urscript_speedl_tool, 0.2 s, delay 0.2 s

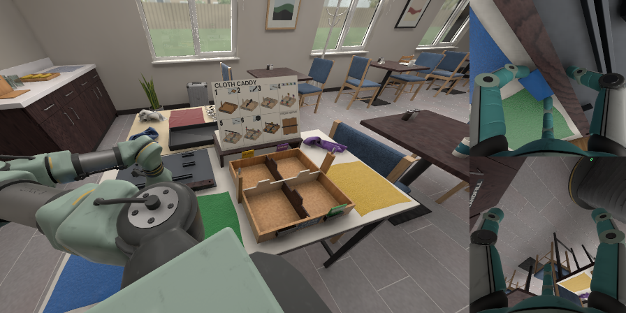R 481 302 -264, 0 100 0, -53 0 85, 142, tips 0 -82 147, 71 41 147, -71 41 147. L -269 526 381, -2 100 5, -28 -5 96, 67, tips 0 41 143, 36 -20 143, -36 -20 144. Base. Head 58 40. Camera 543, 0 64 77, 100 0 0

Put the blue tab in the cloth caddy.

speedl(in_tool([0.000, 0.000, 0.000, 0.00, 0.00, 0.00]), a=5) # right
rq_move(0) # right
set_thumb([0.000, 0.000, 0.000]) # right
set_index([0.000, 0.000, 0.000]) # right
set_middle([0.000, 0.000, 0.000]) # right
speedl(in_tool([0.004, 0.000, -0.005, -0.06, 0.03, 0.00]), a=5) # left
rq_move(124) # left
set_thumb([0.000, 0.017, 0.003]) # left
set_index([0.014, -0.006, 0.004]) # left
set_middle([-0.016, -0.009, 0.006]) # left
set_base([0.000, 0.000, 0.00])
set_head([0.00, 0.00])
